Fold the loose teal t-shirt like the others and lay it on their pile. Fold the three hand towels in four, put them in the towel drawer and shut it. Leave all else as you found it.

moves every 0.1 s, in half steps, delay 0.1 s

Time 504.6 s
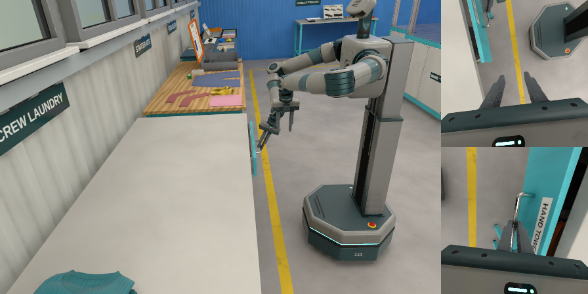C526 R546731704459591501409459503012e582627776 L570667624501599514600500496050e605581539

R488500503
R488500503
R486498503
R486498503
R486498503
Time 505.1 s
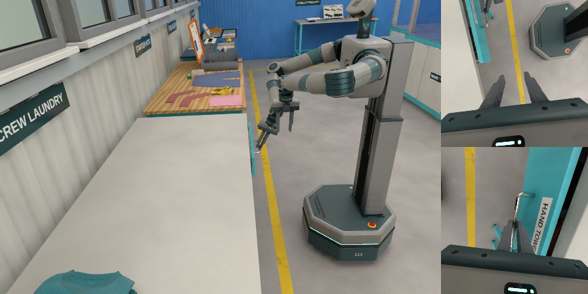C526 R543731704458591501409458503012e582626775 L570667624501599514600500496050e605581539

R486498503
R486498503500504504500 L502498502
R486498503
R486498503
R486498503
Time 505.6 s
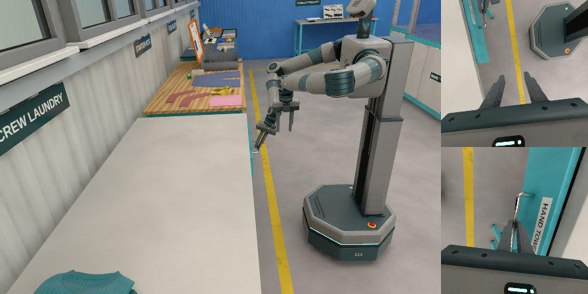C526 R541731704458591501409458503012e582626775 L570667624501599514600500496050e605581539

R486498505
R486498505
R486498505
R486498505
R486498505
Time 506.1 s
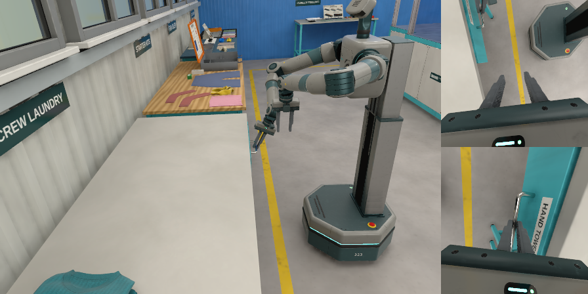C526 R538731704458591501409458503012e582626774 L570667624501599514600500496050e605581539

R486498505
R486498505500504504500
R486496505e495496490
R486496505
R484496505
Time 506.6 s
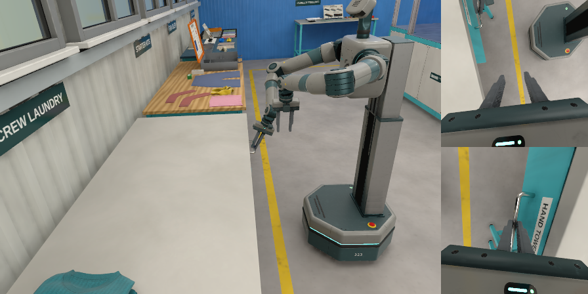C526 R536731704457590501410457503012e581625774 L570667624501599514600500496050e605581539

R502498502500500500500
R500498504500502502500
hold
hold
hold
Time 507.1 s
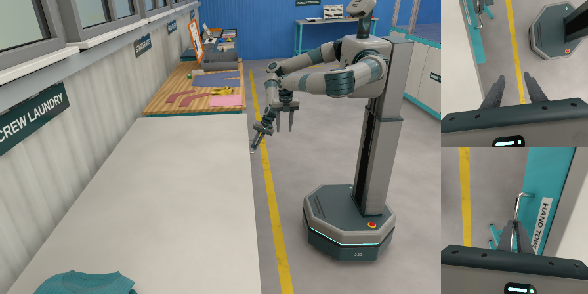C526 R536731704457590501410457503012e581625773 L569667624501599514600500496050e605581539

hold
R500498504500502502504
R500496504500504502500
R500496504500504502510
R500496504500504502508
R504496502500502502506
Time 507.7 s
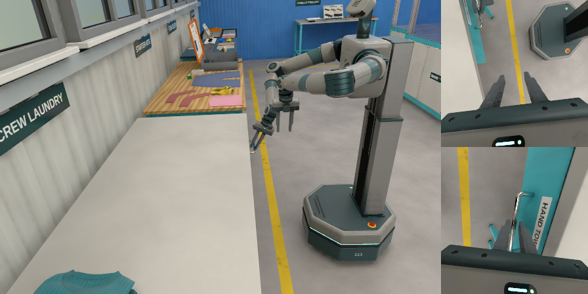C526 R536731704457590502410457504022e581625774 L569667624501599514600500496050e605581539

hold
hold
hold
R510482499
R518464499
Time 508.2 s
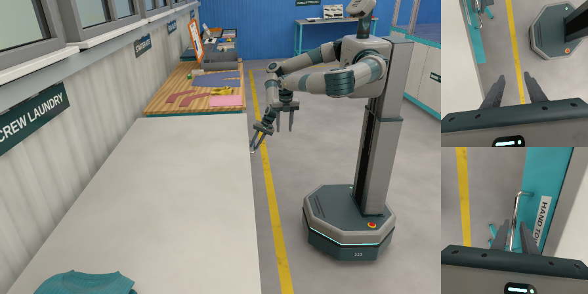C526 R536731704456590502410456504028e581625774 L570667624501599514600500496050e605581539

R526450498
R528444498498500500503
R532442500500500498500
R534442501500500496505
R541440509499500492500
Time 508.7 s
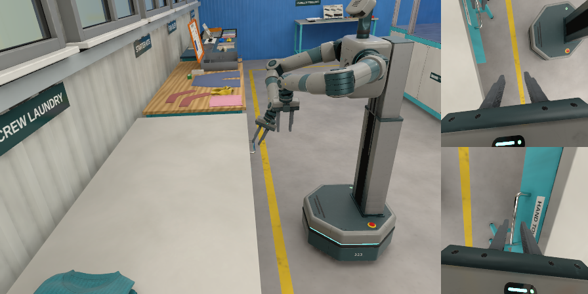C526 R541721704456590502410456504036e581620777 L570667624501599514600500496050e605581539

R545438517499500490506e498452530
R552436526499500488500
R557432536501500488506
R559432544501500486500
R560430548499500486507
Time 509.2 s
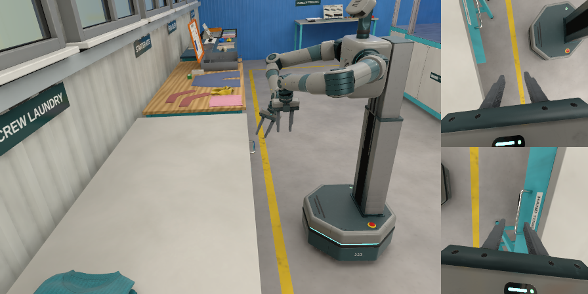C526 R550708708462593501407462504048e581610785 L570667624501599514600500496050e605581539

R558428550499500484500
R556428550499498482506
R552428550501498482500
R550430550501500482506e524436552
R548434549501500482500
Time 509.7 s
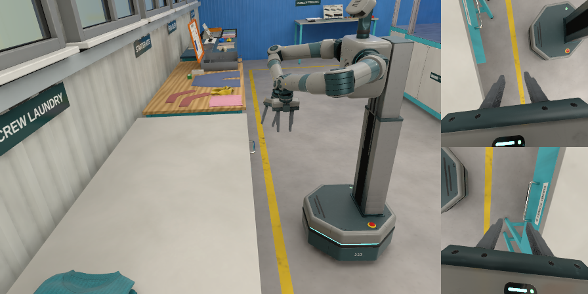C526 R561694718473596501404473504067e586598797 L570667624501599514600500496050e605581539

R544436547499500482505
R539440545499500484500
R535444546499500484504
R533450544501500486500
R529454540501500486504
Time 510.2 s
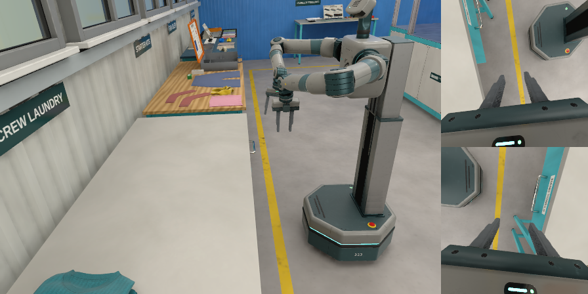C526 R569682727484599500401484504076e593589808 L570667624501599514600500496050e605581539

R527456538501500488500
R523460534499500490500
R518470525499500492500
R511484515
hold
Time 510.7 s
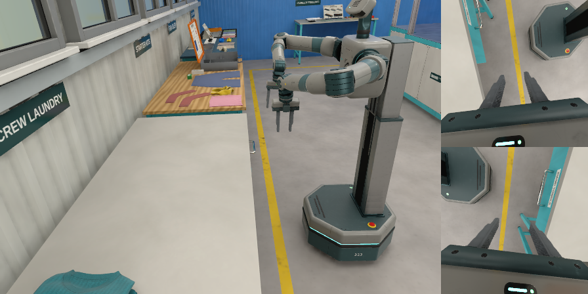C526 R574674733491600500401491504080e598584813 L570667624501599514600500496050e605581539

hold
hold
hold
hold
hold
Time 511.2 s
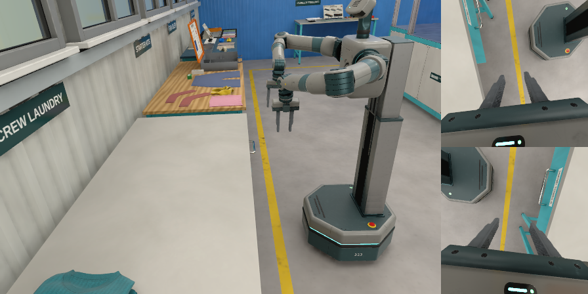C526 R574674734492600500400492504080e598584814 L570667624501599514600500496050e605581539

hold
hold
hold
hold
hold
